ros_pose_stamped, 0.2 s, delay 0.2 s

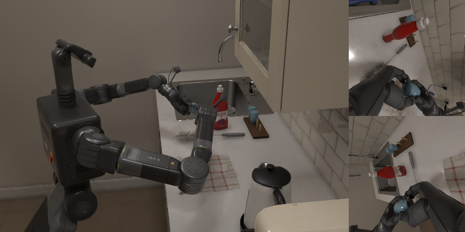R 544 14 1100, 0 100 0, 57 0 -82, 30, tips 16 23 124, 24 68 125, 6 68 125, -10 43 56, -22 42 51. L 543 49 1099, -2 -100 0, -64 1 77, 33, tips 15 -22 125, 24 -70 126, 6 -70 126, -10 -41 66, -21 -39 59. Base. Camera -250 -1382 1875, 39 80 -45, 89 -46 -4
right_pose: {position: {x: 0.5444, y: 0.0136, z: 1.0996}, orientation: {x: -0.675, y: -0.210, z: -0.212, w: 0.675}}
right_gripper: {position: 0.0299}
right_thumb: {thumb_x: 0.0158, thumb_y: 0.0233, thumb_z: 0.1241}
right_index: {index_x: 0.0238, index_y: 0.0681, index_z: 0.1255}
right_middle: {middle_x: 0.0059, middle_y: 0.0682, middle_z: 0.1252}
right_ring: {ring_x: -0.0100, ring_y: 0.0432, ring_z: 0.0556}
right_little: {little_x: -0.0220, little_y: 0.0421, little_z: 0.0509}
left_pose: {position: {x: 0.5430, y: 0.0489, z: 1.0988}, orientation: {x: 0.663, y: -0.247, z: 0.235, w: 0.666}}
left_gripper: {position: 0.0327}
left_thumb: {thumb_x: 0.0153, thumb_y: -0.0222, thumb_z: 0.1248}
left_index: {index_x: 0.0240, index_y: -0.0702, index_z: 0.1260}
left_middle: {middle_x: 0.0061, middle_y: -0.0697, middle_z: 0.1258}
left_ring: {ring_x: -0.0102, ring_y: -0.0407, ring_z: 0.0663}
left_little: {little_x: -0.0211, little_y: -0.0394, little_z: 0.0594}
base: {forward: 0.0000, left: 0.0000, turn_left: 0.000}

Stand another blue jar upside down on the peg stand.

right_pose: {position: {x: 0.5439, y: 0.0147, z: 1.0999}, orientation: {x: -0.675, y: -0.211, z: -0.212, w: 0.675}}
right_gripper: {position: 0.0152}
right_thumb: {thumb_x: 0.0172, thumb_y: 0.0410, thumb_z: 0.1194}
right_index: {index_x: 0.0226, index_y: 0.0594, index_z: 0.1234}
right_middle: {middle_x: 0.0058, middle_y: 0.0596, middle_z: 0.1230}
right_ring: {ring_x: -0.0102, ring_y: 0.0430, ring_z: 0.0555}
right_little: {little_x: -0.0215, little_y: 0.0417, little_z: 0.0510}
left_pose: {position: {x: 0.5433, y: 0.0493, z: 1.0995}, orientation: {x: 0.663, y: -0.247, z: 0.235, w: 0.667}}
left_gripper: {position: 0.0155}
left_thumb: {thumb_x: 0.0167, thumb_y: -0.0395, thumb_z: 0.1203}
left_index: {index_x: 0.0230, index_y: -0.0604, index_z: 0.1234}
left_middle: {middle_x: 0.0061, middle_y: -0.0611, middle_z: 0.1230}
left_ring: {ring_x: -0.0102, ring_y: -0.0407, ring_z: 0.0633}
left_little: {little_x: -0.0211, little_y: -0.0394, little_z: 0.0564}
base: {forward: 0.0001, left: 0.0000, turn_left: 0.000}
